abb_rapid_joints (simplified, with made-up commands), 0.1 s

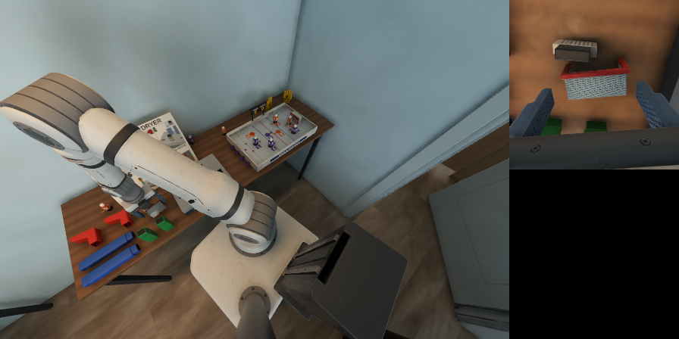R joints -25 43 115 0 22 26, 488 199 848, -1 0 -100, -2 -100 0, 90. Torso joints 567. Base. Head -49 58. Camera -31 98 1584, 35 -40 -85, -76 -65 0
MoveAbsJ [-24.9,43.5,115.1,0.0,21.9,26.0], v10, fine, tool0;
g_MoveTo 89.8;
Set_torso [567.1];
Set_base [0.0,0.0,0.0];
Set_head [-49.2,57.8];

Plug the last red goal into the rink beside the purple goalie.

MoveAbsJ [-24.9,46.5,114.6,0.0,19.3,26.0], v200, fine, tool0;
Set_base [-0.1,0.0,0.0];
